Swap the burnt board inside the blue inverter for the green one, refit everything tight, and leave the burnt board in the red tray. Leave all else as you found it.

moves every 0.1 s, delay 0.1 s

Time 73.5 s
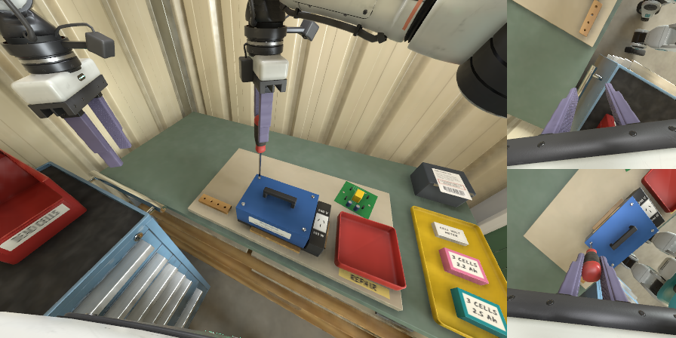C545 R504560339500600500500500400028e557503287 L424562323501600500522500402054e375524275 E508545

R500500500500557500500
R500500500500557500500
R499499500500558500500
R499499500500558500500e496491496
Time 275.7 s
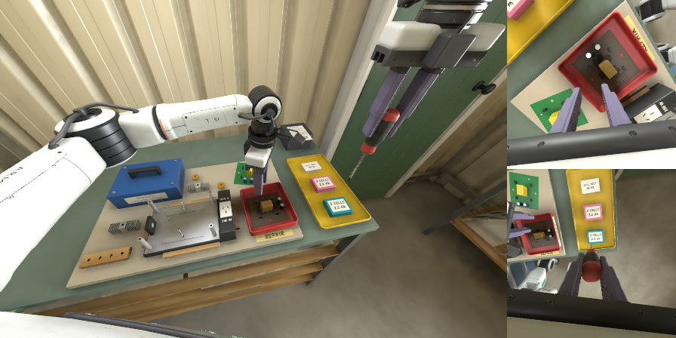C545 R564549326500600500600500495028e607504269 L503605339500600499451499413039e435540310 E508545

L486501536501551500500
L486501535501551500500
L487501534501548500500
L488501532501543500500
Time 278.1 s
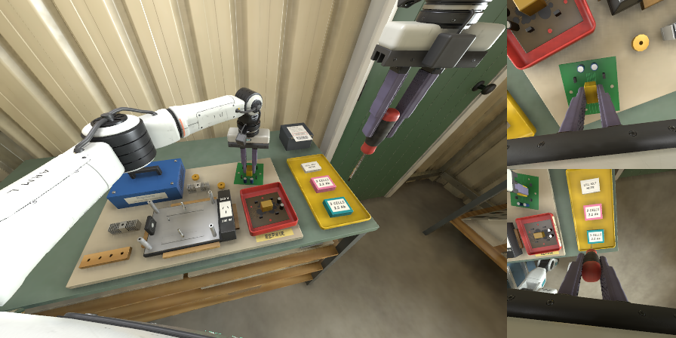C545 R564549326500600500600500495028e607504269 L495615363499600501400499506021e442543310 E508545

hold
L500483500
L500467500
L500460500
L499461499
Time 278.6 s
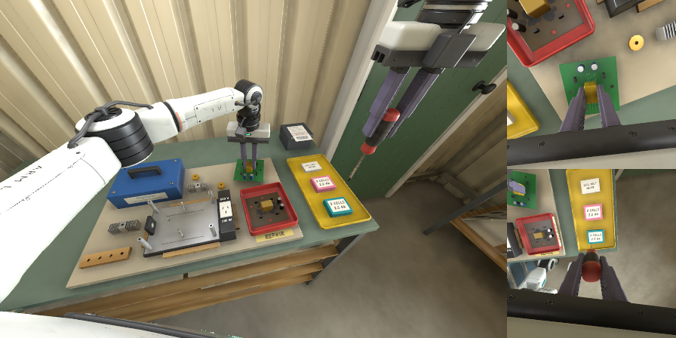C545 R564549326500600500600500495028e607504269 L495606363499600501400499506021e442538311 E508545

L497464496499496500500
L492470491499491500500
L482481479500480500500
L472490467500468500500
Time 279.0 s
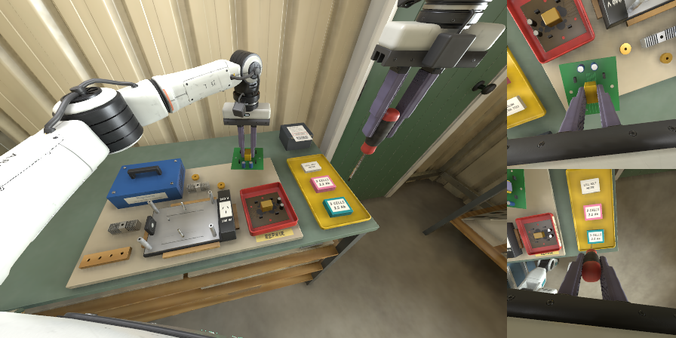C545 R564549326500600500600500495028e607504269 L494593361499600500400499499021e439532311 E508545

L465496460499461499500
L464499458498459499500
L464501457498458500500
L463501456498458500500
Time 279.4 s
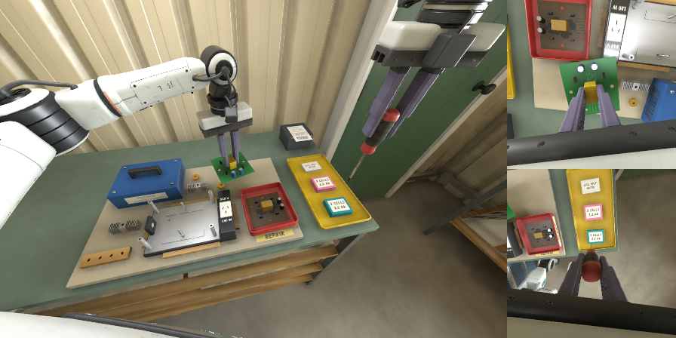C545 R564549326500600500600500495028e607504269 L480590345500600501415501447021e416533307 E508545

L463500456499458500500
L463500456499458500500
L464500457498458500500
L465501458498459500500e462497469
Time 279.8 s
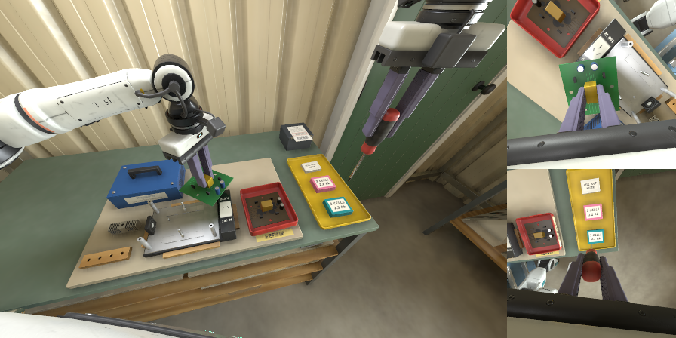C545 R564549326500600500600500495028e607504269 L464590326500600501464501407021e395534297 E508545

L470504464498465500500
L477507472499473500500
L487513484499484500500
L495516494
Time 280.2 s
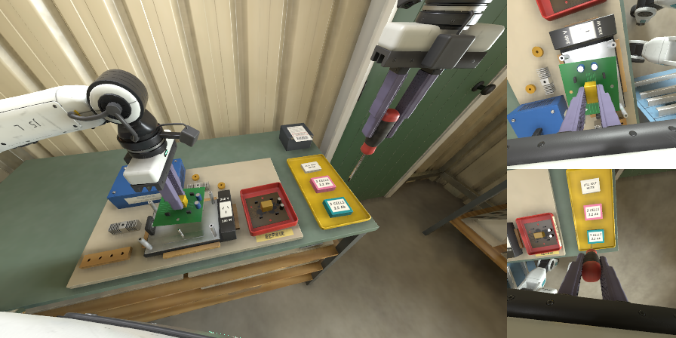C545 R564549326500600500600500495028e607504269 L451592311500600500516500401021e381534284 E508545

L499510499499499500500
L500503500
hold
hold
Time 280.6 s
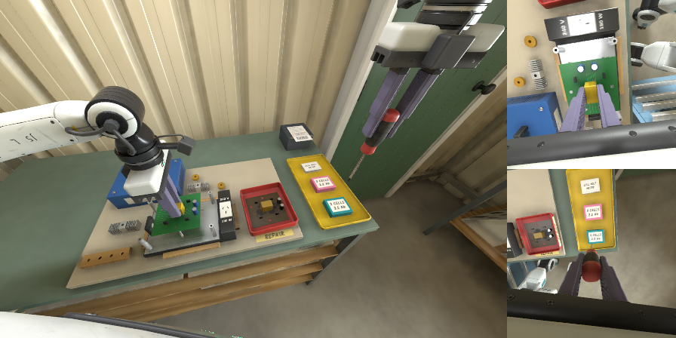C545 R564549326500600500600500495028e607504269 L449596309500600499521499402021e379536282 E508545

L500503500
L500507500
L500508500
L500506501501500500500
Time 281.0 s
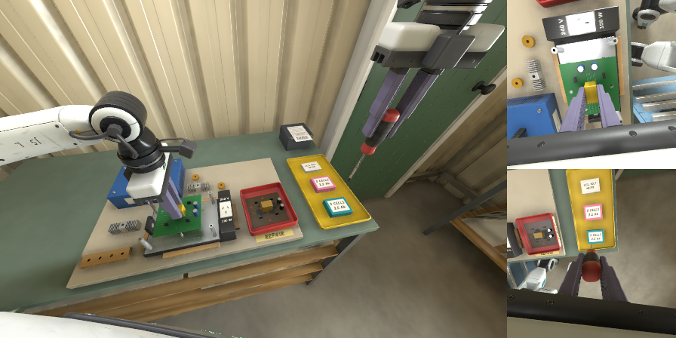C545 R564549326500600500600500495028e607504269 L449598309500600499521499402021e379536282 E508545

L500505500
L500505500
hold
L500501500
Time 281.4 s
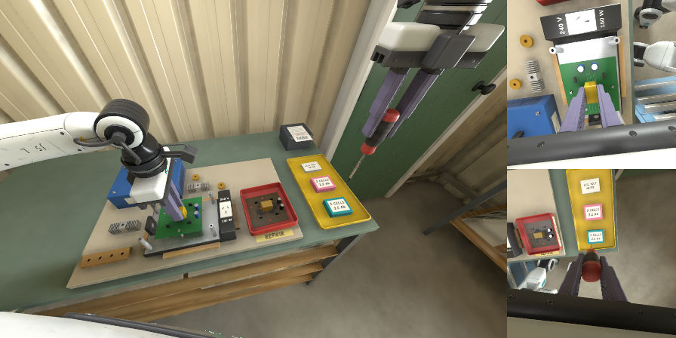C545 R564549326500600500600500495028e607504269 L449601309500600500521500402021e379537282 E508545

hold
hold
L500506500
L500513500
L500516500
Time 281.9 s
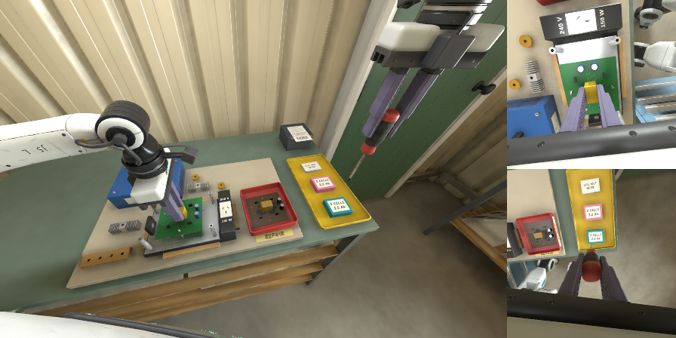C545 R564549326500600500600500495028e607504269 L449602309500600500521500402021e379538282 E508545

L500515500
L500510500
L500506500
L500505500
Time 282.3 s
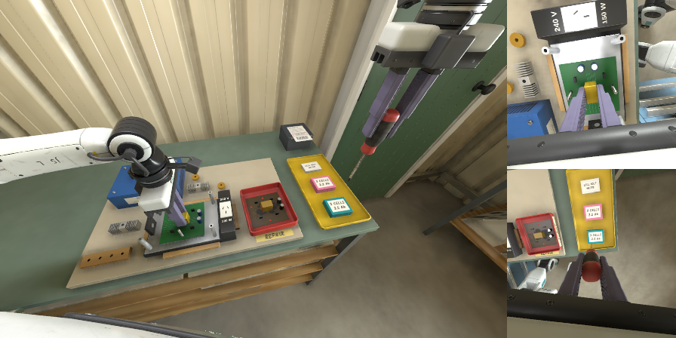C545 R564549326500600500600500495028e607504269 L449608309500600500521500402021e379540282 E508545

L500505500
hold
hold
hold
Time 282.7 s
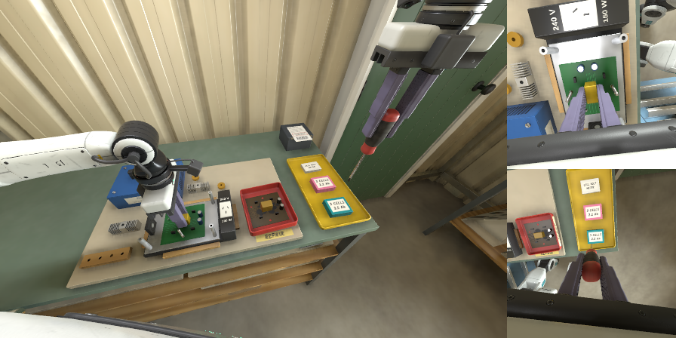C545 R564549326500600500600500495028e607504269 L449610309500600500521500402021e379541282 E508545

L500502500500500500518
hold
hold
hold
L500491499
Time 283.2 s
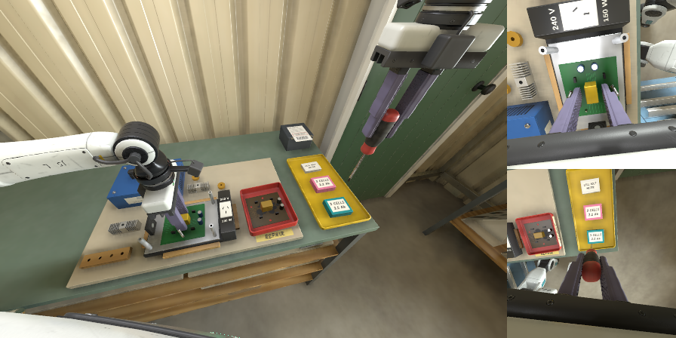C545 R564549326500600500600500495028e607504269 L449611309500600499521499402039e380541282 E508545

L500476499
L500467502
L500468505
L501475514500500500497
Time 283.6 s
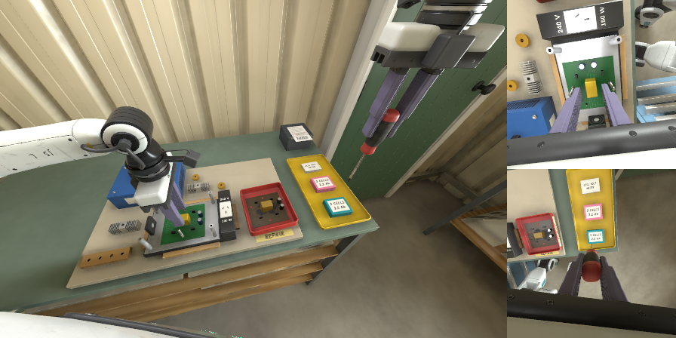C545 R564549326500600500600500495028e607504269 L449602309500600500521500402039e379538282 E508545

L502483528e510491512
Re500498500 L503490541e515493516
L504497549e518497518
L504502550501500500497
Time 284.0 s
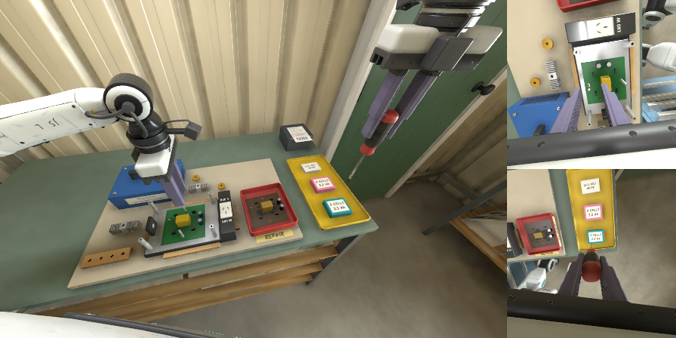C545 R564550326500600500600500495028e607505269 L450594321500600499521499402036e384535287 E508545

L503505548
L502510537
L501517521
L500523509
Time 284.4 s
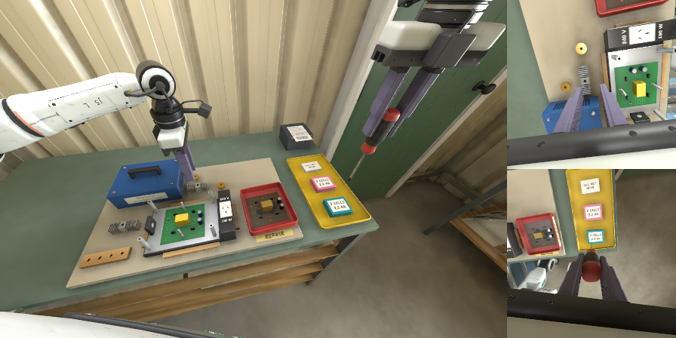C545 R564549326500600500600500495028e607504269 L452596341500600499521499402033e393536296 E508545

L499527503
L500522501
L500510500
L500502500
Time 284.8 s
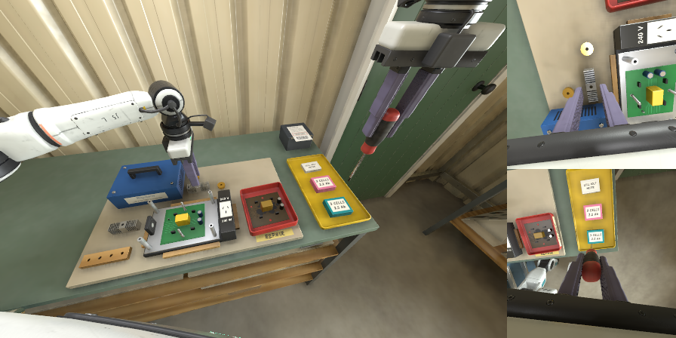C545 R564549326500600500600500495028e607504269 L452606343500600499521499402033e393539295 E508545

hold
hold
L500509500500501500500
L500518500
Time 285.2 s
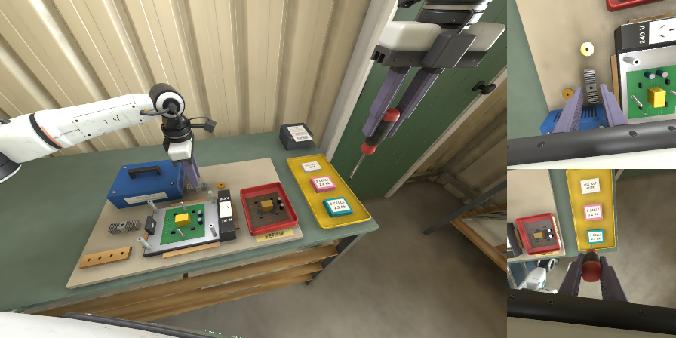C545 R564549326500600500600500495028e607504269 L452606343500600500521500402033e393539295 E508545

L500520500500501500500
L500516500
L500510500
hold
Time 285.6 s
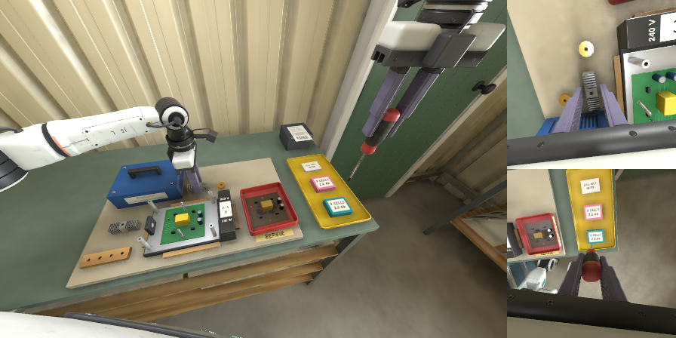C545 R564549326500600500600500495028e607504269 L451614343500600500520500402033e394543295 E508545

hold
L500499500500500500467
hold
hold
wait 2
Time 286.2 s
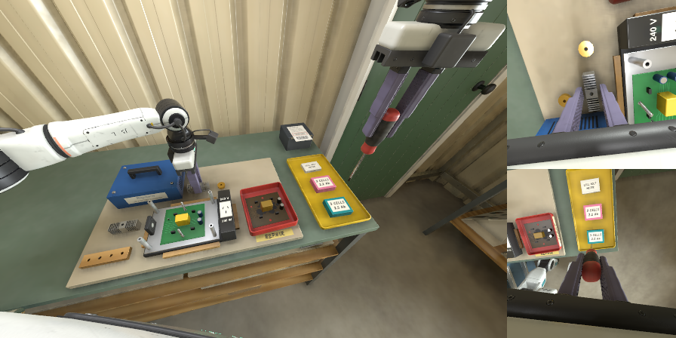C545 R564549326500600500600500495028e607504269 L451614343500600500520500402022e394543295 E508545

hold
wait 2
L500483500
L500466500
L500459499
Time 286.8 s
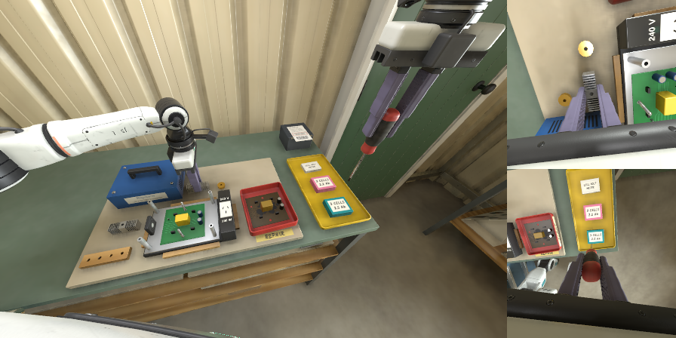C545 R564549326500600500600500495028e607504269 L451612343500600500520500402022e394542295 E508545

L500460498
L499464494
L497471486
L494482469e484490487
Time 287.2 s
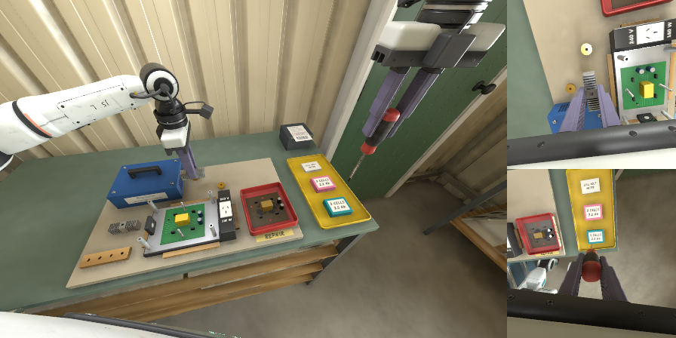C545 R564549326500600500600500495028e607504269 L451594342500600500520500402022e393535295 E508545

L492493455500499500500
L492501454
L493507462
L496513478
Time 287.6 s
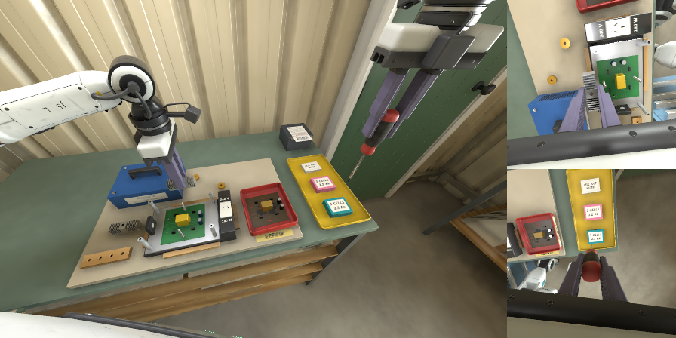C545 R564549326500600500600500495028e607504269 L448590325500600501520501402022e384534288 E508545

L499516491
L500511498
hold
hold
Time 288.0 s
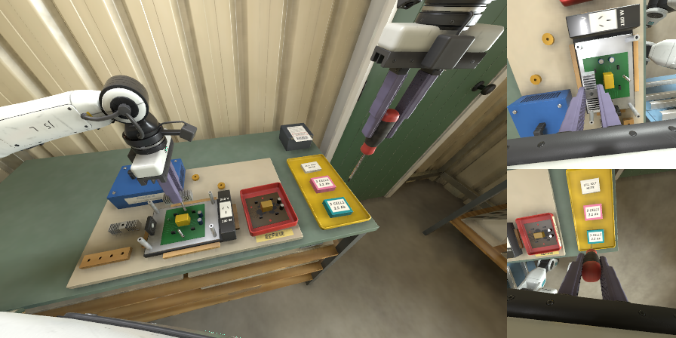C545 R564549326500600500600500495028e607504269 L447596319500600500520500402022e381536284 E508545

hold
L500504500
L500508500
L500508499
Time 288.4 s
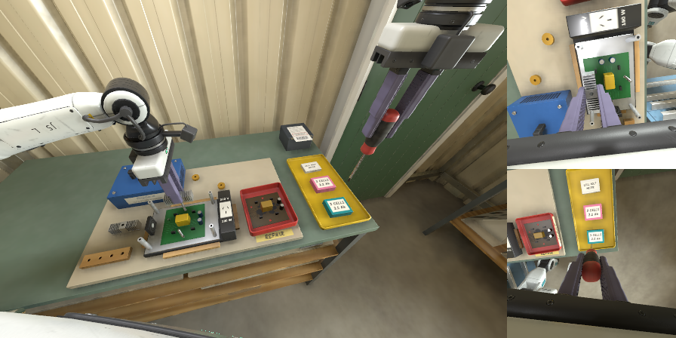C545 R564549326500600500600500495028e607504269 L447597319500600500520500402022e381536284 E508545

L500506500
L500506500
L500506500
hold
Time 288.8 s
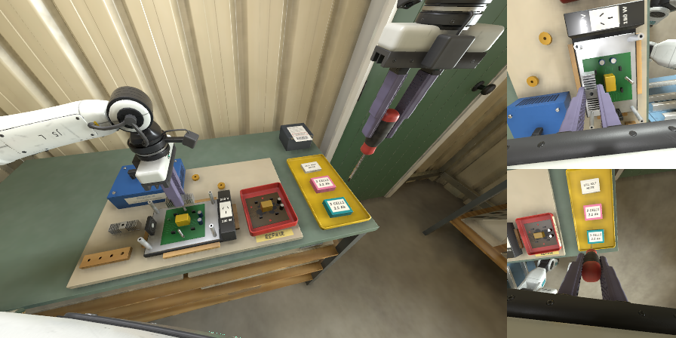C545 R564549326500600500600500495028e607504269 L447600319500600500520500402022e381537284 E508545

hold
hold
L500506500
L500513500
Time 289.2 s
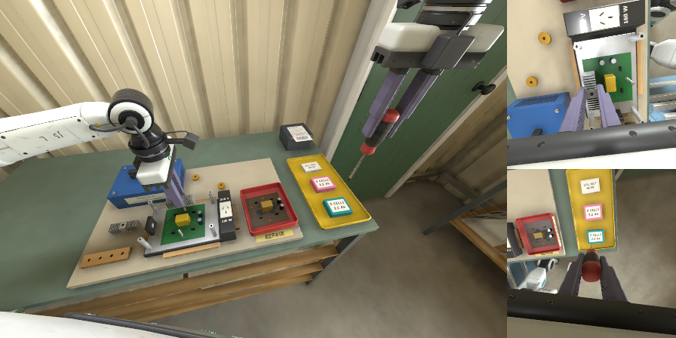C545 R564549326500600500600500495028e607504269 L447601319500600500520500402022e381538284 E508545

L500516500
L500514500
L500510500
L500507500
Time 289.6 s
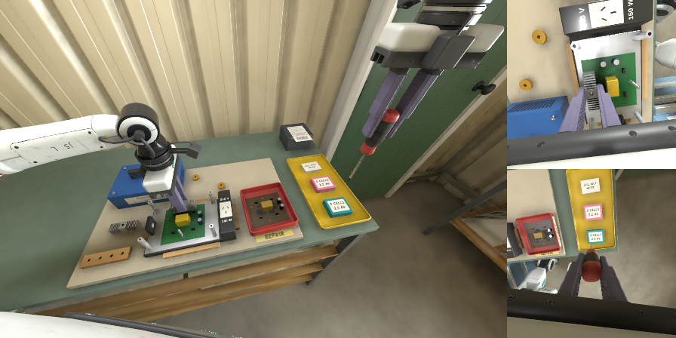C545 R564549326500600500600500495028e607504269 L447607319500600500520500402022e381540284 E508545

L500505500
L500504500
L500503500
hold
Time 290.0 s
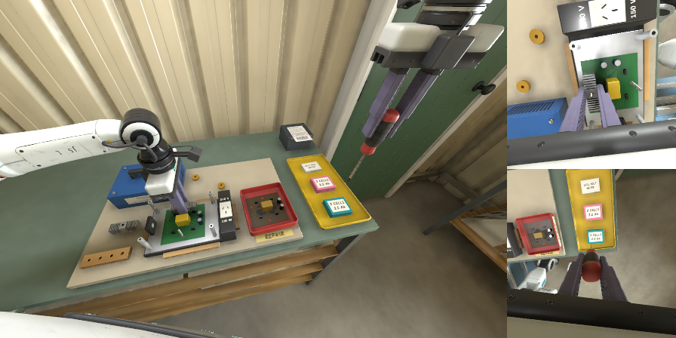C545 R564549326500600500600500495028e607504269 L447609319500600500520500402022e381541284 E508545

hold
L500502500500499500512
hold
hold
hold
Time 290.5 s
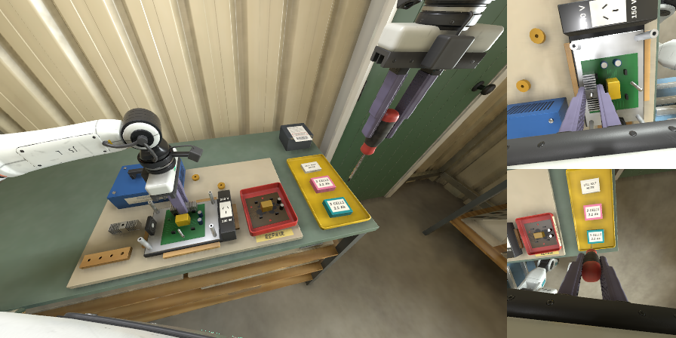C545 R564549326500600500600500495028e607504269 L447609319500600500521500402022e381541284 E508545

hold
hold
L500497500
L500482500
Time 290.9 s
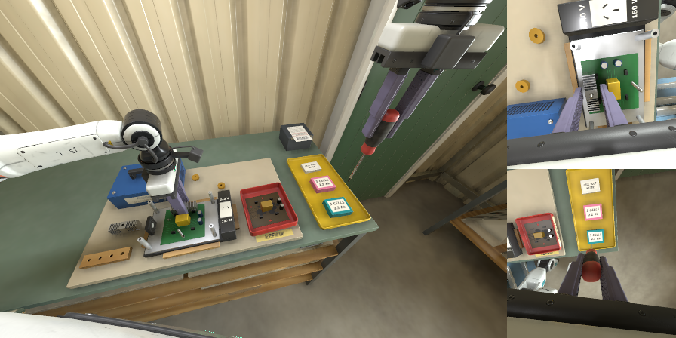C545 R564549326500600500600500495028e607504269 L447610319500600500521500402034e381541284 E508545

L499468500
L494466498e495485496
L486471495
L470482490
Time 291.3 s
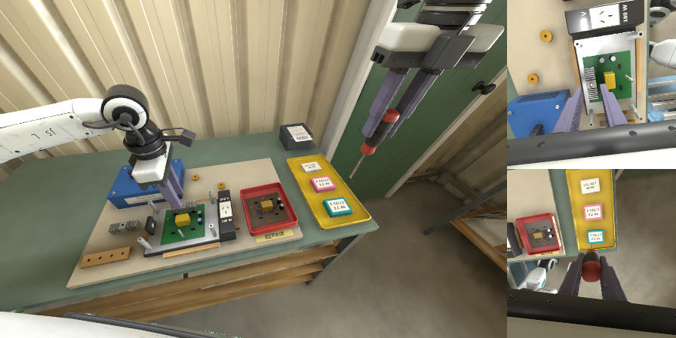C545 R564549326500600500600500495028e607504269 L444596318500600501521501402034e379535282 E508545

L455492486
L448498484
L447500483
L448502483
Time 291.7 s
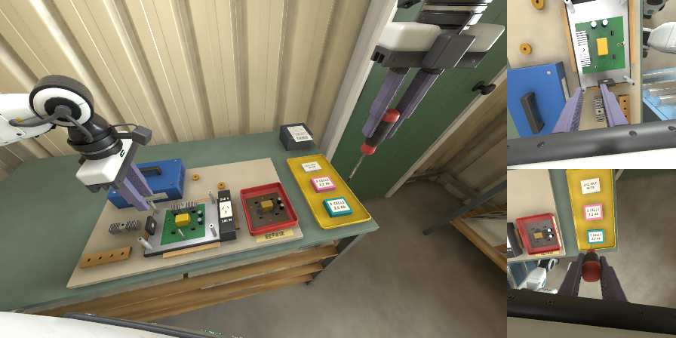C545 R564549326500600500600500495028e607504269 L426593313500600501521501402034e370535267 E508545

L452505484
L466512489
L481520494
L492526498
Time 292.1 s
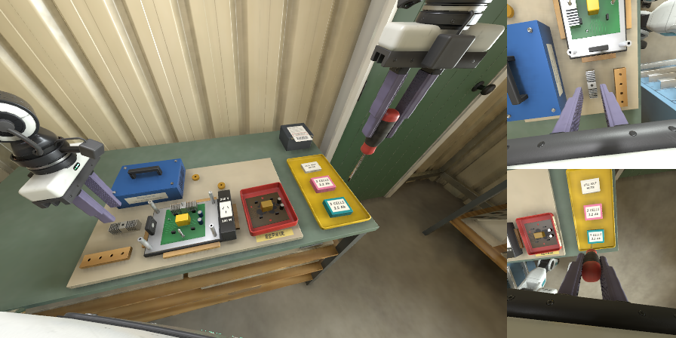C545 R564549326500600500600500495028e607504269 L408597307500600500521500402034e363535247 E508545

L498527500
L500517501
hold
hold
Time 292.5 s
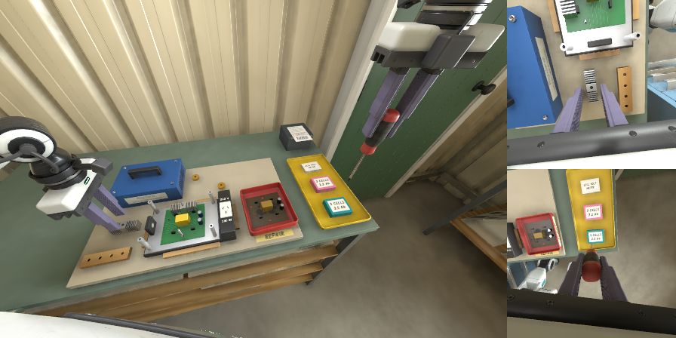C545 R564549326500600500600500495028e607504269 L407606307500600500521500402034e363535246 E508545

hold
L500509499
L500518499500501499500
L500520500
L500517501
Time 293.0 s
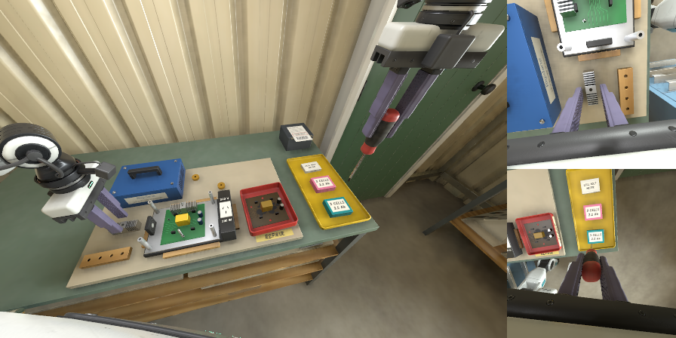C545 R564549326500600500600500495028e607504269 L407611306500600500520500402034e363536246 E508545

L500510500
hold
hold
L501499500500500500466
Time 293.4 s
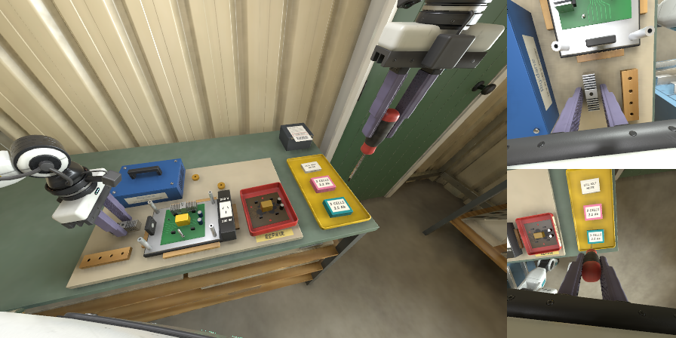C545 R564549326500600500600500495028e607504269 L407615306501600500520500402034e363536246 E508545

hold
L500500500
hold
hold
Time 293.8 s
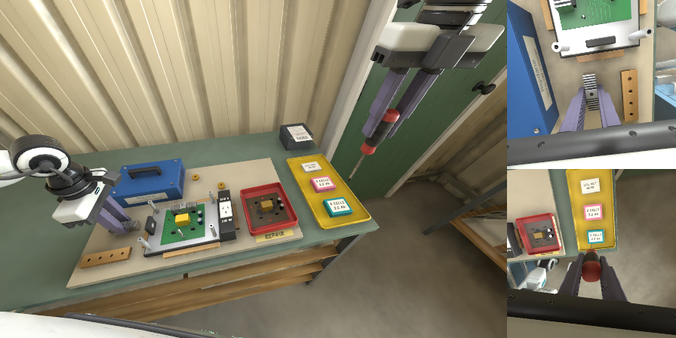C545 R564549326500600500600500495028e607504269 L407615306501600500520500402022e363536246 E508545

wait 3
L500484500
L500467500
L500461500
L501462500
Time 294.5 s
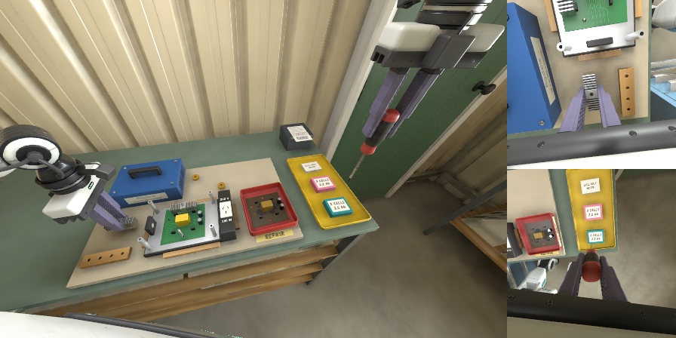C545 R564549326500600500600500495028e607504269 L407608306501600500520500402022e363535245 E508545

L504466499
L511471498
L527481496
L542490493
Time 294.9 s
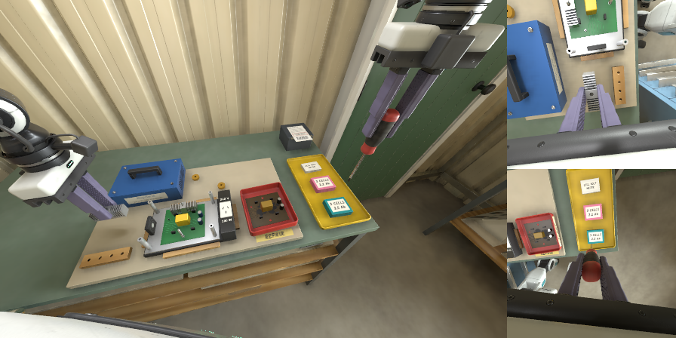C545 R564549326500600500600500495028e607504269 L409592306501600500521500402022e363535247 E508545

Re500501500 L550496491e510498536
L553499491500500500500
L555499491
L554501490
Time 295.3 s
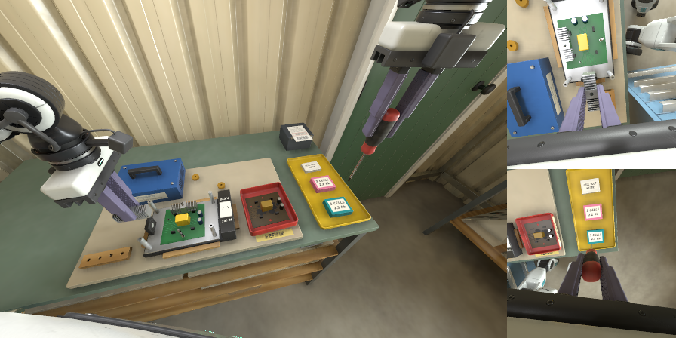C545 R564549326500600500600500495028e607504269 L430589303499600500520501402022e368534263 E508545

L545504492
L534507494
L519512497
L507515499
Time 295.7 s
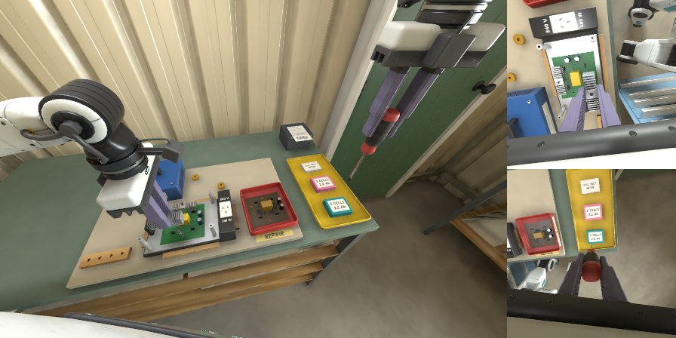C545 R564549326500600500600500495028e607504269 L450591299499600500520500402022e378534280 E508545

L501511499
hold
L500500500
hold
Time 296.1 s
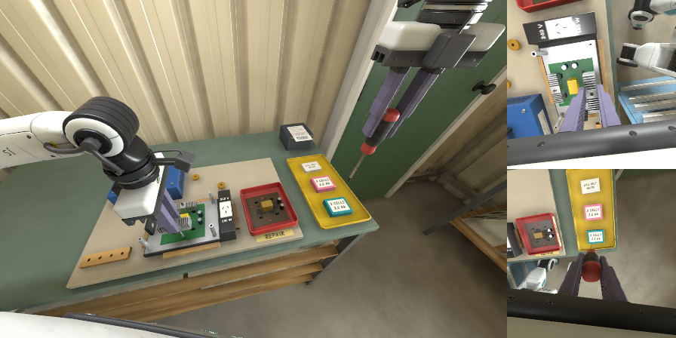C545 R564549326500600500600500495028e607504269 L452596299500600500521500402022e379536281 E508545

hold
L500503500
L500507501
L500508500
L500506500
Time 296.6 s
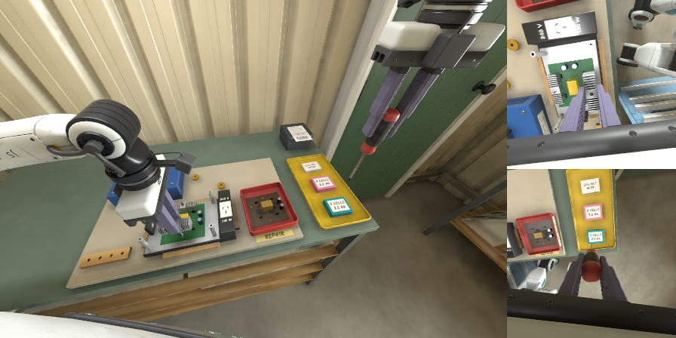C545 R564549326500600500600500495028e607504269 L452597299500600500520500402022e379536282 E508545

L500505500
L500505500
L500504500
hold
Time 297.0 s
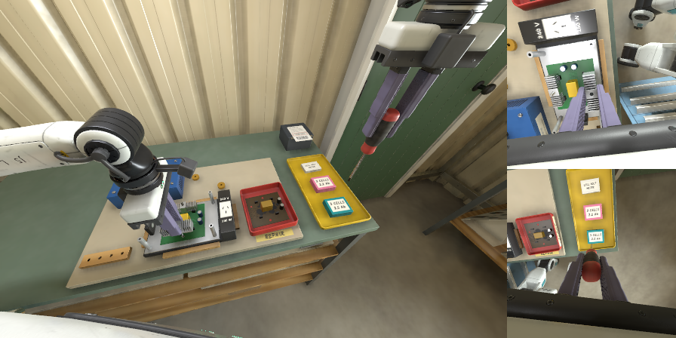C545 R564549326500600500600500495028e607504269 L452600299500600500520500402022e379537281 E508545

hold
hold
L500506500e500497500
L500512500e501501500
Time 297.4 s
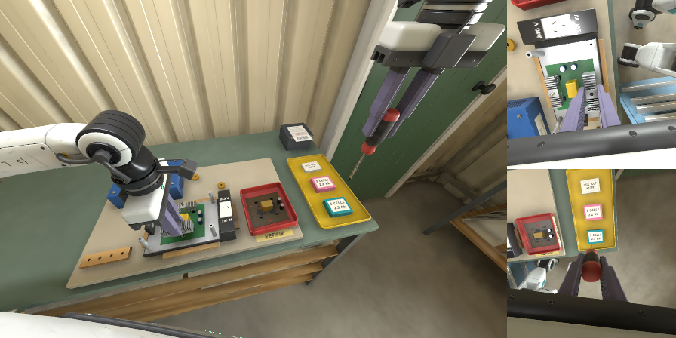C545 R564549326500600500600500495028e607504269 L452601299500600500520500402022e379538281 E508545

L500515500
L500514500
L500510500
L500507500
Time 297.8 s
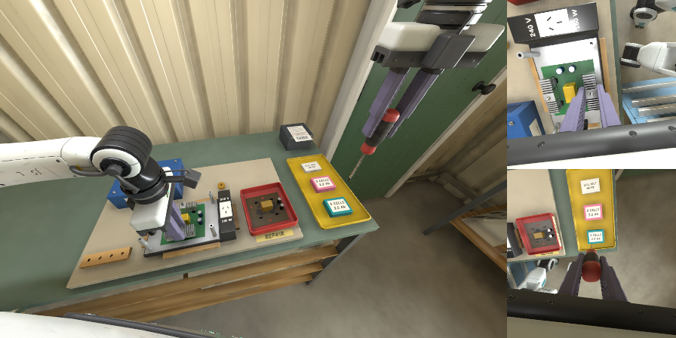C545 R564549326500600500600500495028e607504269 L452607299500600500520500402022e379539281 E508545

L500505500
L500505500
hold
hold
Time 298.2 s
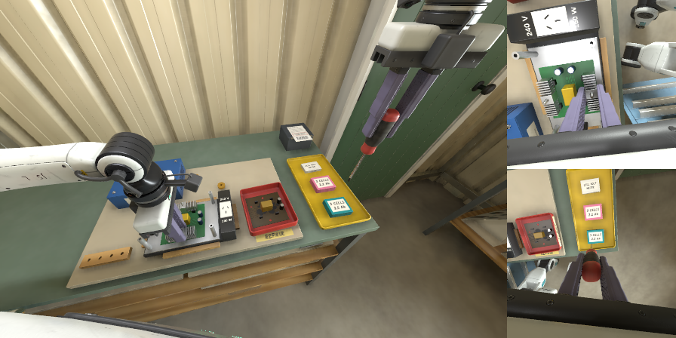C545 R564549326500600500600500495028e607504269 L452609299500600500520500402022e379540281 E508545

hold
L500502499500500500512
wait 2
L500501500
L500490500
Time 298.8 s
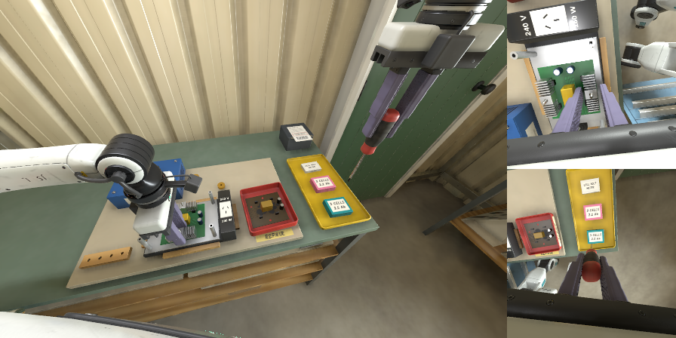C545 R564549326500600500600500495028e607504269 L452610299500600500520500402034e378541281 E508545

L500474500
L500466503500497500500
L499468509500492500500
L498477521499481500500
